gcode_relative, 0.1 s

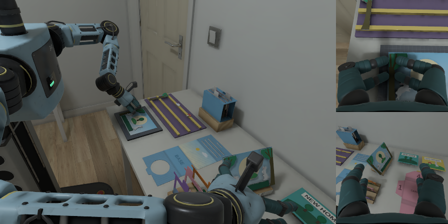R 580 -504 223, 73 45 -51, 52 -85 0, 112, tips 19 -66 131, 19 66 131, -19 66 131, -19 -66 131. L 406 164 7, 59 16 -79, 27 -96 0, 11, tips 19 14 109, 19 -13 109, -19 -14 109, -19 13 109. Base. Camera 363 -705 565, 19 81 -56, 98 -21 3

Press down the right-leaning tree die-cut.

T2 G91 G1 X0.0 Y0.0 Z0.0 A0.0 B0.0 C0.0 S14.4
